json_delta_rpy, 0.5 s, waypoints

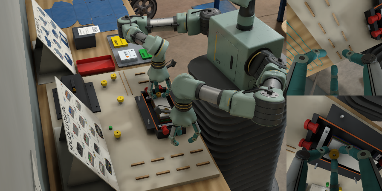R 352 -112 97, 0 0 -100, 21 98 0, 30, tips 0 -23 146, 20 11 146, -20 11 146. L 430 239 169, 0 0 -100, -17 -98 0, 44, tips 0 30 147, 26 -15 147, -26 -15 147. Base. Camera 1017 1237 1291, -31 -71 -62, -91 42 -2

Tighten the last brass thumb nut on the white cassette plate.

{"right": {"position": {"x": -0.3, "y": -0.2, "z": 0.3}, "rotation": {"roll": -0.3, "pitch": -0.1, "yaw": 54.1}, "grip": 0.22, "thumb": {"thumb_x": 0.0, "thumb_y": -0.2, "thumb_z": 0.0}, "index": {"index_x": 1.3, "index_y": 1.3, "index_z": 0.0}, "middle": {"middle_x": -1.3, "middle_y": 1.1, "middle_z": 1.0}}, "left": {"position": {"x": -0.1, "y": -0.1, "z": 0.1}, "thumb": {"thumb_x": 0.0, "thumb_y": 0.1, "thumb_z": 0.0}, "index": {"index_x": 0.1, "index_y": 0.0, "index_z": -0.1}, "middle": {"middle_x": 0.4, "middle_y": 0.3, "middle_z": -0.5}}, "base": {"forward": 0.1, "left": 0.1, "turn_left": 0.0}}
